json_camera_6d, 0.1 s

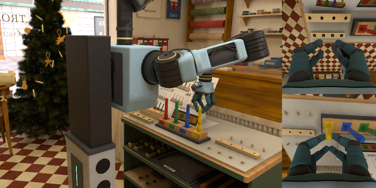R 289 71 1145, -2 97 22, -66 -18 73, 12, tips 18 -14 130, 19 14 131, -19 7 128, -19 -6 129. L 15 -33 1407, -1 98 22, 61 18 -77, 30, tips 18 23 131, 19 -23 131, -19 -23 131, -19 23 131. Base. Camera 481, 1 -97 -23
{"right": {"position": [0.289, 0.071, 1.145], "rotation": [-0.753, 0.136, -0.644, -0.658, -0.180, 0.731], "gripper": 0.012, "thumb": [0.018, -0.014, 0.130], "index": [0.019, 0.014, 0.131], "middle": [-0.019, 0.007, 0.128], "ring": [-0.019, -0.006, 0.129]}, "left": {"position": [0.015, -0.033, 1.407], "rotation": [0.792, -0.128, 0.597, 0.610, 0.181, -0.771], "gripper": 0.030, "thumb": [0.018, 0.023, 0.131], "index": [0.019, -0.023, 0.131], "middle": [-0.019, -0.023, 0.131], "ring": [-0.019, 0.023, 0.131]}, "base": [0.000, 0.000, 0.000]}

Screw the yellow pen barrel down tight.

{"right": {"position": [0.289, 0.069, 1.144], "rotation": [-0.748, 0.138, -0.650, -0.664, -0.179, 0.726], "gripper": 0.021, "thumb": [0.018, -0.022, 0.130], "index": [0.019, 0.021, 0.131], "middle": [-0.019, 0.015, 0.129], "ring": [-0.019, -0.015, 0.129]}, "left": {"position": [0.015, -0.033, 1.407], "rotation": [0.792, -0.127, 0.597, 0.610, 0.181, -0.771], "gripper": 0.030, "thumb": [0.018, 0.024, 0.131], "index": [0.019, -0.023, 0.131], "middle": [-0.019, -0.022, 0.131], "ring": [-0.019, 0.023, 0.131]}, "base": [0.000, 0.000, 0.000]}
